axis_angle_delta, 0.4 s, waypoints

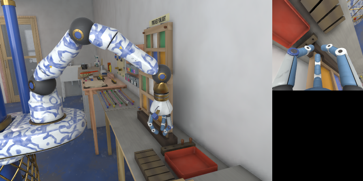R 533 -231 913, 4 13 -99, -36 93 11, 23, tips 0 -20 147, 17 10 146, -17 10 146. Base. Camera 231 -914 1263, 27 94 -22, 96 -29 -4

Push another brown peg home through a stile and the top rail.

position: 8.1 -0.9 -3.0; rotation: 0.16 0.98 -0.10 0.7; gripper: 2.3; thumb: 0.0 0.0 0.0; index: 0.0 0.0 0.0; middle: 0.0 0.0 0.0
base: 0.0 0.0 0.0
